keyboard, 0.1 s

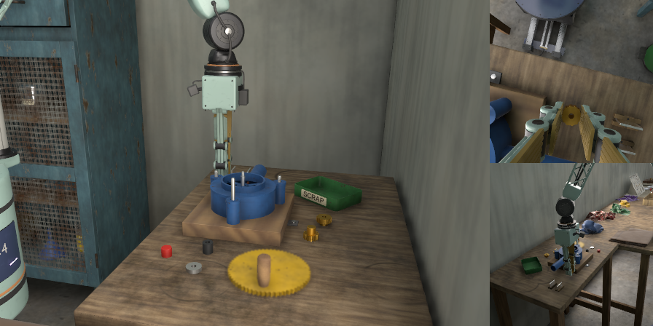R -54 349 1060, -1 100 -1, 12 1 99, 28. Base. Camera 407, 0 30 95, 100 -1 0

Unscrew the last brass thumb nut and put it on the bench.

> f8 w1 x28
